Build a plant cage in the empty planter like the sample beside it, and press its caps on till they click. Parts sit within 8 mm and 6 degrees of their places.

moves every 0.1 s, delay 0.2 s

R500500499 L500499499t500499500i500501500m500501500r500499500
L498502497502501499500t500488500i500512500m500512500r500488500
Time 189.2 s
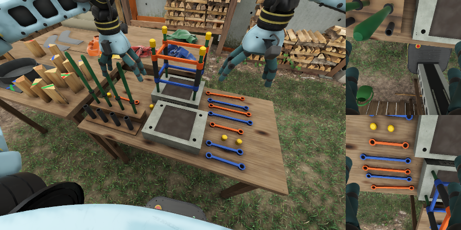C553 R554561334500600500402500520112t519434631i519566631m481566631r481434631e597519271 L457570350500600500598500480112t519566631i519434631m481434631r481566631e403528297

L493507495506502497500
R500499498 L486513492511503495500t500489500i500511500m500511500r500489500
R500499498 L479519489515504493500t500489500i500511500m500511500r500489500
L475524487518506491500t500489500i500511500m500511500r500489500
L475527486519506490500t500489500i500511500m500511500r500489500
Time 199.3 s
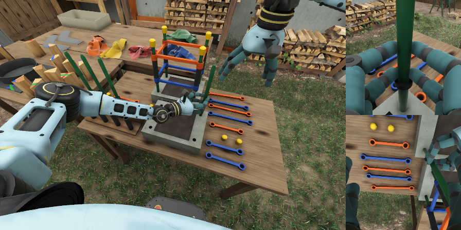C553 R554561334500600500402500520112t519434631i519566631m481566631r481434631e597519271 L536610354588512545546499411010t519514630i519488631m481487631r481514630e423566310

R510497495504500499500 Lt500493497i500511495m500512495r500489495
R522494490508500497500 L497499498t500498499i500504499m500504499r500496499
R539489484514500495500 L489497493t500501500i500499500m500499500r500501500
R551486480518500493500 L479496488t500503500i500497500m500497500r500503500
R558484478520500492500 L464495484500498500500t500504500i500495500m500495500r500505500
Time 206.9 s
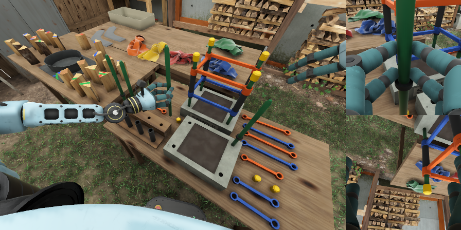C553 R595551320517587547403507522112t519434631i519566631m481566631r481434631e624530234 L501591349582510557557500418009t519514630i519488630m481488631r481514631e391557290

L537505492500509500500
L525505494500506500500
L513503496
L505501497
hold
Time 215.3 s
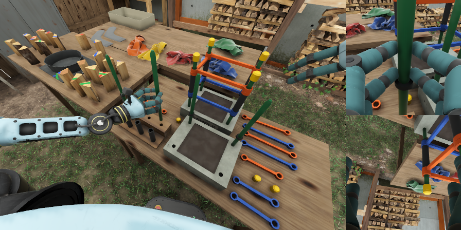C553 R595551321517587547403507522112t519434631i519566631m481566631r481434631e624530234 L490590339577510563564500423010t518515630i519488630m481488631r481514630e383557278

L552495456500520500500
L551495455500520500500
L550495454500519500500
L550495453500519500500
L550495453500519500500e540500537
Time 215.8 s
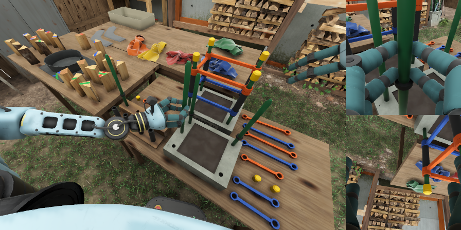C553 R595550321517586547403507522112t519434631i519566631m481566631r481434631e624530234 L514588320592510539539500408010t518515630i519488630m481488631r481514630e392559292

L550497453500519500500e544501536
L548500453500519500500e550496535
L542509453500518500500e548503528
L535516456500517500500e542513519
L524517464500513500500e530518510
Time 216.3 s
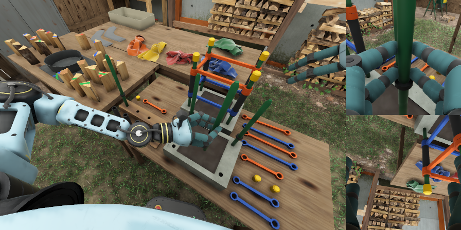C553 R595551320517587547403507522112t519434631i519566631m481566631r481434631e624530234 L538587297599510509509500400010t518515630i519488630m481488631r481514630e412559307

L515514474500510500500e521515505
L507508486
hold
hold
hold
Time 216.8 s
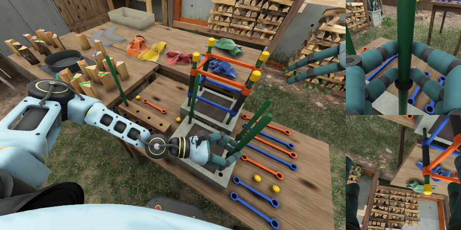C553 R595551320517587547403507522112t519434631i519566631m481566631r481434631e624530234 L545593287599510495495500400010t518515630i519488630m481488631r481514630e421564310

hold
L501500494
L503502489499500500500
L504502487
L503503489499500501500
L501504492
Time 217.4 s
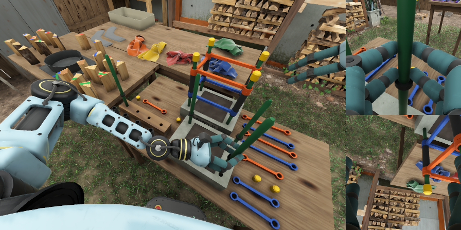C553 R595551320517587547403507522112t519434631i519566631m481566631r481434631e624530234 L546594284599510495495499400010t518515630i519488630m481488631r481514630e423565311

L500506496
L499508498
L499507499
L499505499
hold
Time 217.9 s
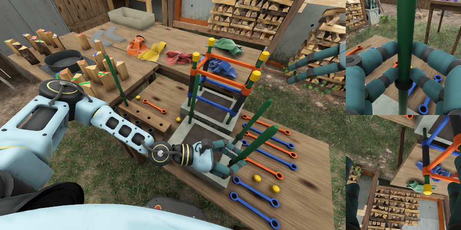C553 R595551320517587547403507522112t519434631i519566631m481566631r481434631e624530234 L547596282599511495495499400010t518515630i519488630m481488631r481514630e425566311

hold
hold
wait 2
L499509499
L499519499
L499528499
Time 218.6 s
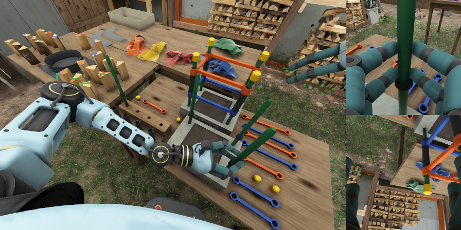C553 R595551320517587547403507522112t519434631i519566631m481566631r481434631e624530234 L547597282599511495495499400010t518515630i519488630m481488631r481514630e424567311

L499530500
L498527499
L498520499
L499511499
hold
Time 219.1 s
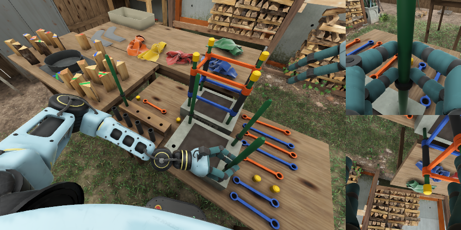C553 R595551320517587547403507522112t519434631i519566631m481566631r481434631e624530234 L547609282599511495495499400010t518515630i519488630m481488631r481514630e424578307

hold
Li500513495m500515494r500484493
hold
Lt500493497i500510496m500511495r500488495
L498499499t500498500i500504499m500504499r500496499
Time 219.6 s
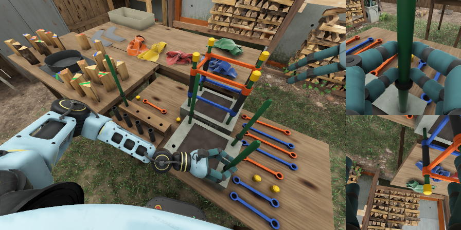C553 R595551321517587547403507522112t519434631i519566631m481566631r481434631e624530234 L547611282599511495495499400010t518514630i519488630m481488631r481514630e424578307

L496499499t500501500i500499500m500499500r500501500
L487498500t500503500i500497500m500497500r500503500
L476497501t500505500i500495500m500495500r500505500
L462497506500498500500t500508500i500490500m500491500r500507500
L451497512500495500500t500505501i500492500
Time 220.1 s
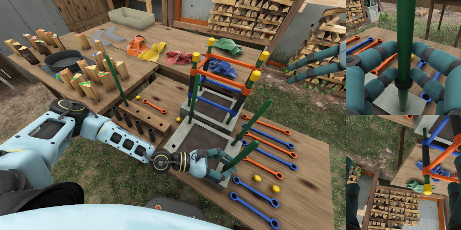C553 R595551320517587547403507522112t519434631i519566631m481566631r481434631e624530234 L544611282599511495495499400015t518517630i519486631m481485631r481517631e419578305

L446500522500491500500m500495500
L446502530500487499500e451483471
L448504535500485499500e458480472
L449503538501484499500
L448504539501483500500
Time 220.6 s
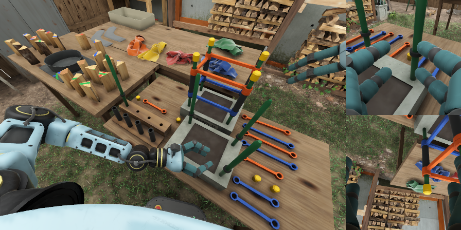C553 R595551321517586547403507522112t519434631i519566631m481566631r481434631e624530234 L521611293599511509509499400029t518523631i519477631m481477631r481523631e398572294

L448503539501483500500
L448503538500483500500
L448503539500483499500
L448503539500483499500
L448503539501483500500
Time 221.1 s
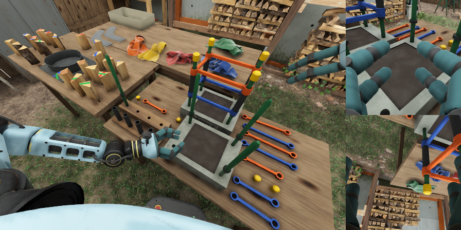C553 R595551321517586547403507522112t519434631i519566631m481566631r481434631e624530234 L501612308595511531531499405029t518523631i519477631m481477631r481523631e385563280

L449502539501483500500
L449501540501483500500
L449500540500483500500
L448500540500483500500
L448499539500483500500
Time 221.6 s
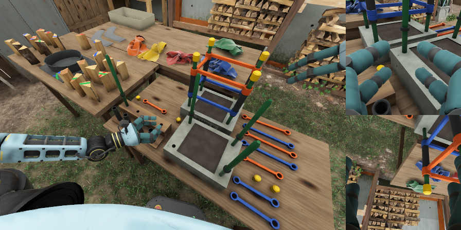C553 R595551321517587547403507522112t519434631i519566631m481566631r481434631e624530234 L478613326584510553553500415029t518523631i519477631m481477631r481523631e379558270

L448498538501482499500
L448497538501482500500
L448496539501482500500
L448495539501483500500
L448494538501483500500
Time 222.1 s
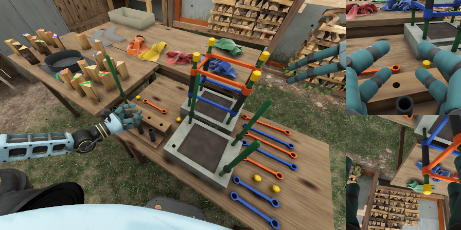C553 R595551321517586547403507522112t519434631i519566631m481566631r481434631e624530234 L456613344568510572573500431029t518523631i519477631m481477631r481523631e377555265

L451495536500484500500
L455495533500485500500
L465496525500488500500
L475497518501491500500
L487498510
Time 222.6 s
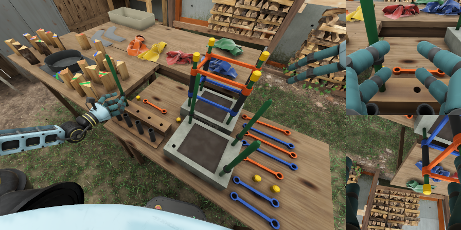C553 R595551321517586547403507522112t519434631i519566631m481566631r481434631e624530234 L434611360550510586586500450029t518523631i519477631m481477631r481523631e377554264

L494499504500497500500
L499499500
L500499499
hold
L501499500
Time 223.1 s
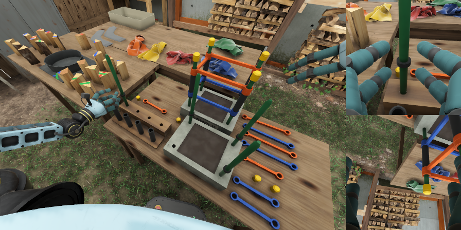C553 R595551321517587547403507522112t519434631i519566631m481566631r481434631e624530234 L429611363544510589589500455029t518523631i519477631m481477631r481523631e377554264

L505500506
L509500513
L512501520
L512501523t500495500i500505500m500505500r500496500
L511501521
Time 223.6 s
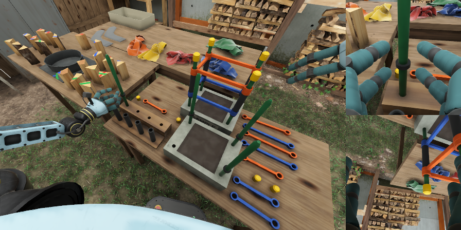C553 R595551321517586547403507522112t519434631i519566631m481566631r481434631e624530234 L431611368544510589589500455029t518523631i519477631m481477631r481523631e379556268

L509501515t500495500i500505500m500505500r500496500
L505500508t500495500i500505500m500505500r500496500
Lt500495500i500505500m500505500r500496500
Lt500495500i500505500m500505500r500496500
Lt500495500i500505500m500505500r500496500
